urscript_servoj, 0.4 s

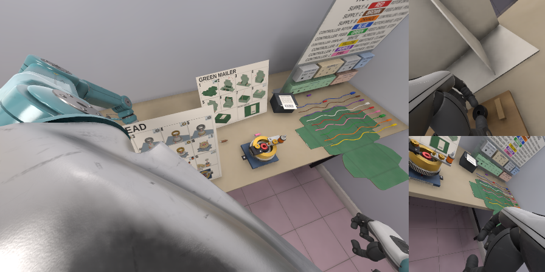R joints 8 84 -44 131 23 -41 60, 340 -329 162, 0 0 -100, 98 20 0, 16, tips 16 25 107, 17 69 107, 6 43 74. L joints 22 79 -80 67 138 -62 -156, 146 528 27, 0 0 -100, 35 94 0, 10, tips 18 -29 107, 18 -64 108, 7 -45 66. Torso joints 432. Base. Head 39 58. Camera 86 43 674, 41 33 -85, 63 -78 0
servoj([0.1346, 1.4714, -0.7613, 2.2803, 0.4081, -0.7184, 1.0493]) # right
rq_move(213) # right
set_thumb([0.016, 0.025, 0.107]) # right
set_index([0.017, 0.069, 0.107]) # right
set_middle([0.006, 0.043, 0.074]) # right
servoj([0.3924, 1.3837, -1.4047, 1.1658, 2.4143, -1.0904, -2.7249]) # left
rq_move(228) # left
set_thumb([0.018, -0.029, 0.107]) # left
set_index([0.018, -0.064, 0.108]) # left
set_middle([0.007, -0.045, 0.066]) # left
set_torso([0.432])
set_base([0.000, 0.000, 0.0000])
set_head([0.6807, 1.0167])

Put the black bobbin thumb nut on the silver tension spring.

set_index([0.018, 0.069, 0.107]) # right
servoj([0.4780, 1.4694, -1.3453, 1.3332, 2.3435, -1.1090, -2.5091]) # left
rq_move(255) # left
set_thumb([0.018, -0.038, 0.103]) # left
set_index([0.020, -0.053, 0.103]) # left
set_middle([0.007, -0.045, 0.063]) # left
